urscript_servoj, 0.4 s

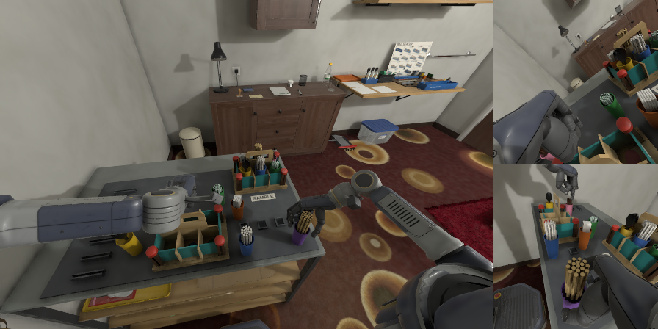R joints 82 63 -92 92 108 -77 -34, 376 -244 97, -38 32 -87, 65 76 0, 62, tips 15 9 124, 24 85 125, 6 86 125, -10 40 66, -21 40 59. L joints 37 97 -105 119 35 -74 98, 493 100 183, 25 0 -97, -97 0 -25, 0, tips 21 -44 80, 17 -48 124, 6 -44 75, -10 -40 66, -22 -38 60. Torso joints 598. Base. Camera 116 -14 646, 73 -12 -67, -16 -99 0
servoj([1.4303, 1.1022, -1.5982, 1.6106, 1.8844, -1.3471, -0.5981]) # right
rq_move(91) # right
set_thumb([0.015, 0.009, 0.124]) # right
set_index([0.024, 0.085, 0.125]) # right
set_middle([0.006, 0.086, 0.125]) # right
set_ring([-0.010, 0.040, 0.066]) # right
set_little([-0.021, 0.040, 0.059]) # right
servoj([0.6430, 1.6860, -1.8279, 2.0782, 0.6046, -1.2855, 1.7035]) # left
rq_move(255) # left
set_thumb([0.021, -0.044, 0.080]) # left
set_index([0.017, -0.048, 0.124]) # left
set_middle([0.006, -0.044, 0.075]) # left
set_ring([-0.010, -0.040, 0.066]) # left
set_little([-0.022, -0.038, 0.060]) # left
set_torso([0.598])
set_base([0.000, 0.000, 0.0000])

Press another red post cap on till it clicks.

servoj([1.4293, 1.1002, -1.6001, 1.6072, 1.8826, -1.3460, -0.6011]) # right
set_thumb([0.015, 0.008, 0.124]) # right
servoj([1.0105, 1.7293, -1.8711, 2.1318, 0.5813, -1.0038, 1.5503]) # left
set_thumb([0.022, -0.045, 0.080]) # left
set_index([0.016, -0.048, 0.125]) # left
set_ring([-0.010, -0.040, 0.067]) # left
set_torso([0.600])
set_base([0.000, 0.000, -0.0005])
